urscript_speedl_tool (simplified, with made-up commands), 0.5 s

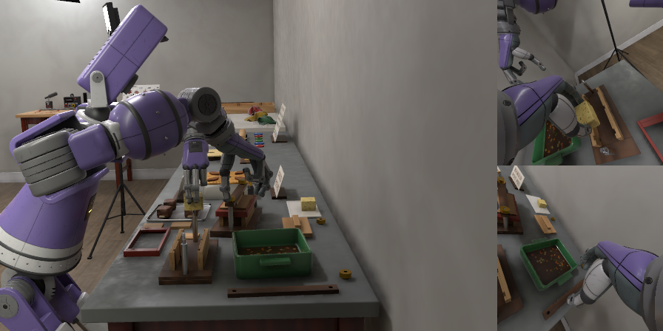R -17 272 1037, 0 100 0, 85 0 53, 66, tips 15 6 125, 24 87 125, 6 87 125, -10 41 66. L -150 324 1220, -1 100 1, -13 -1 99, 44, tips 15 -15 125, 23 -74 126, 6 -74 125, -10 -42 56. Base. Camera 490, -1 20 98, 100 3 0

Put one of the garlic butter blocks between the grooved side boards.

right: speedl(in_tool([0.000, 0.000, 0.000, 0.00, 0.00, 0.00]), a=5)
right: rq_move(80)
right: set_thumb([0.000, 0.000, 0.000])
right: set_index([0.000, 0.000, 0.000])
right: set_middle([0.000, 0.000, 0.000])
right: set_ring([0.000, 0.000, 0.000])
left: speedl(in_tool([0.010, -0.013, 0.102, 0.01, -0.01, 0.22]), a=5)
left: rq_move(177)
left: set_thumb([0.000, 0.000, 0.000])
left: set_index([0.000, 0.000, 0.000])
left: set_middle([0.000, 0.000, 0.000])
left: set_ring([0.000, 0.000, 0.000])
set_base([0.000, 0.000, 0.000])
